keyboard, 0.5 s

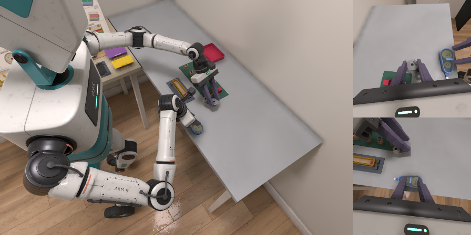R 86 792 478, 43 86 26, 52 0 -85, 38. L 189 796 590, 41 81 -42, -72 0 -69, 36. Base. Camera 866, 0 85 53, 100 0 0

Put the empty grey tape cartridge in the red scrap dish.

R> a48 r37 s29 z52 L> d14 r16 w113 q19 x36
